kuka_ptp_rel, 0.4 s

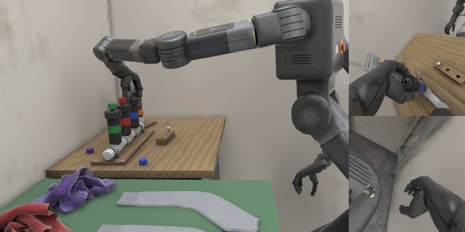R joints -41 14 -6 74 32 6 -17, 59 -280 477, 0 0 -100, 100 0 0, 40, tips 15 20 124, 21 74 126, 4 75 125, -12 75 122, -28 77 109. L joints 81 26 -68 39 107 -85 -80, 600 198 958, 1 -1 -100, 1 100 -1, 49, tips 17 -13 124, 24 -76 125, 6 -77 125, -10 -43 56, -22 -41 51. Torso joints 310. Base. Camera -281 1353 1180, 51 -84 -20, -86 -51 -6

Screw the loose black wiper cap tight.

R: PTP_REL {A1 0.03, A2 -0.02, A3 -0.06, A4 -0.14, A5 -0.01, A6 0.14, A7 0.00}
R: GRIP(39.7)
L: PTP_REL {A1 -0.89, A2 4.94, A3 -2.34, A4 9.41, A5 0.30, A6 7.99, A7 12.29}
L: GRIP(55.5)
L: SET_thumb({thumb_x -0.3, thumb_y 5.8, thumb_z 0.1})
L: SET_index({index_x 0.2, index_y -5.6, index_z 0.1})
L: SET_middle({middle_x 0.0, middle_y -5.6, middle_z 0.1})
